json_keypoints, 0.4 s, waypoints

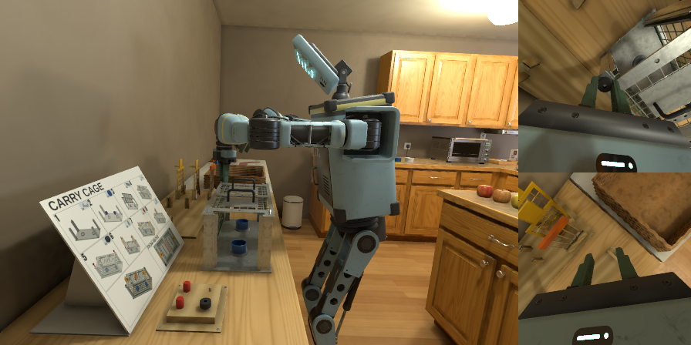R 428 -363 1119, 41 -28 -87, -58 -82 -1, 40. L 493 42 1038, 0 0 -100, -59 80 0, 24. Base. Camera 373 1173 1270, -2 -98 -17, -100 1 5
{"right": {"points": [378.4, -329.1, 1222.6, 445.2, -338.5, 1118.9, 410.4, -387.8, 1118.5]}, "left": {"points": [493.0, 41.6, 1158.3, 480.2, 59.3, 1038.3, 506.1, 24.3, 1038.3]}, "base": [0.0, 0.0, 0.000]}

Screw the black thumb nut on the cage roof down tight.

{"right": {"points": [378.3, -329.0, 1222.8, 445.1, -338.5, 1119.1, 410.3, -387.8, 1118.8]}, "left": {"points": [492.2, 40.9, 1158.3, 495.0, 50.6, 1038.3, 489.9, 31.2, 1038.3]}}
